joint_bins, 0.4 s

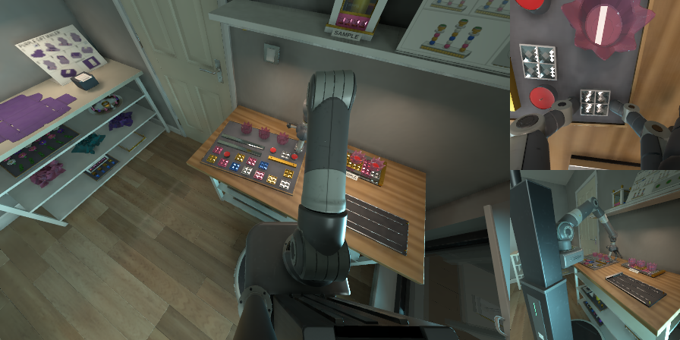R joints 3 51 -11 87 -1 50 -10, 672 -108 32, 0 0 -100, 93 -36 0, 45, tips 0 -35 176, 30 124 157, 0 33 178, -30 124 157. Torso joints 770. Camera 9 157 824, 53 0 -85, 1 -100 0

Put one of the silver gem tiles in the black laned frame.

128 124 128 129 126 132 126 46 128 136 126 128 119 134 128 118 125 128 119 134 128
